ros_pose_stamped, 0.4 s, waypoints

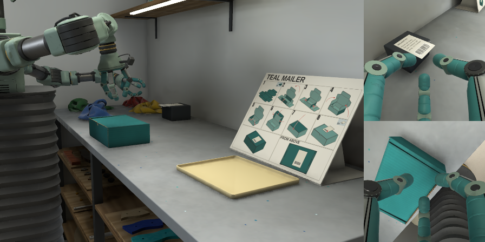R 402 -267 189, 17 2 -98, -98 -10 -17, 36, tips 0 -26 147, 22 13 147, -22 13 146. L 667 309 158, 59 -76 -26, -60 -64 48, 28, tips 0 22 146, 19 -11 147, -19 -11 146. Base. Camera 83 -1566 330, 39 90 -18, 92 -40 0
right_pose: {position: {x: 0.4024, y: -0.2666, z: 0.1888}, orientation: {x: -0.738, y: 0.669, z: -0.059, w: 0.064}}
right_gripper: {position: 0.0357}
right_thumb: {thumb_x: 0.0000, thumb_y: -0.0263, thumb_z: 0.1466}
right_index: {index_x: 0.0223, index_y: 0.0128, index_z: 0.1468}
right_middle: {middle_x: -0.0222, middle_y: 0.0125, middle_z: 0.1462}
left_pose: {position: {x: 0.6675, y: 0.3094, z: 0.1576}, orientation: {x: 0.779, y: -0.152, z: 0.459, w: 0.399}}
left_gripper: {position: 0.0282}
left_thumb: {thumb_x: 0.0000, thumb_y: 0.0224, thumb_z: 0.1465}
left_index: {index_x: 0.0191, index_y: -0.0108, index_z: 0.1467}
left_middle: {middle_x: -0.0189, middle_y: -0.0111, middle_z: 0.1462}
base: {forward: 0.0000, left: 0.0000, turn_left: 0.000}

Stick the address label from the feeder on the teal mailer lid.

right_pose: {position: {x: 0.4025, y: -0.2674, z: 0.1885}, orientation: {x: -0.738, y: 0.669, z: -0.059, w: 0.064}}
right_gripper: {position: 0.0355}
right_thumb: {thumb_x: 0.0000, thumb_y: -0.0265, thumb_z: 0.1464}
right_index: {index_x: 0.0220, index_y: 0.0125, index_z: 0.1464}
right_middle: {middle_x: -0.0225, middle_y: 0.0126, middle_z: 0.1463}
left_pose: {position: {x: 0.7164, y: 0.2537, z: 0.0924}, orientation: {x: 0.779, y: -0.150, z: 0.457, w: 0.401}}
left_gripper: {position: 0.0290}
left_thumb: {thumb_x: 0.0000, thumb_y: 0.0227, thumb_z: 0.1462}
left_index: {index_x: 0.0194, index_y: -0.0115, index_z: 0.1464}
left_middle: {middle_x: -0.0190, middle_y: -0.0109, middle_z: 0.1461}
base: {forward: 0.0006, left: 0.0008, turn_left: 0.000}
